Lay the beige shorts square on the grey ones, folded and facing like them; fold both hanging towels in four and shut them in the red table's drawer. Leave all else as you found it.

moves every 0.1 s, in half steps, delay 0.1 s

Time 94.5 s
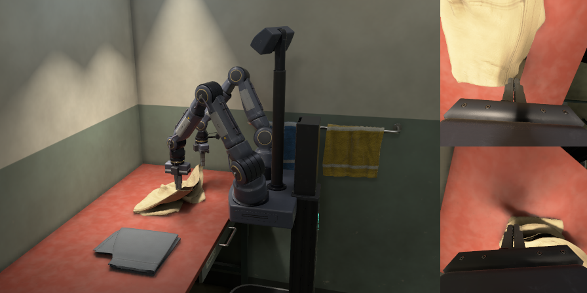C519 R472709789500600500533500405002e522589787 L447709713500600500596500472002e487590683

hold
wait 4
R499492498501494502500 L498490497
R495482499501486502500 L495482496
R490470499500476500500 L491472493
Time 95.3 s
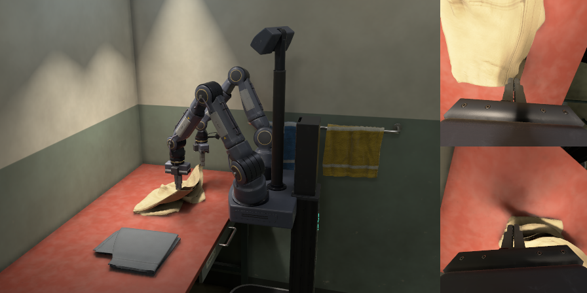C519 R471708789500600500536500407002e523589787 L447708713500600500596500472002e488589682

R488464500500468500500 L490464492
R488460500500466500500 L492460491
R490458499500466500500 L492460491
R492456498500464500500 L492458491
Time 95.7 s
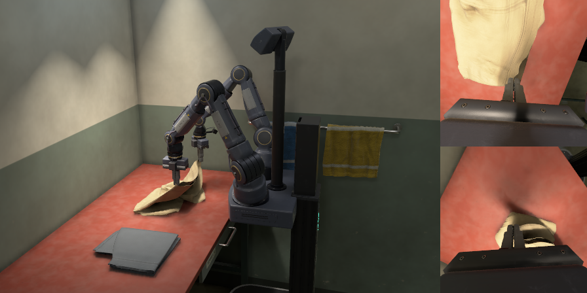C519 R469700789500600500556500417002e527587788 L445701711500600500596500472002e490586677

R495458499500464500500 L496456489
R495456499500464500500 L498454489
R497456499500466500500 L498456489
R499454498500466500500 L498454489
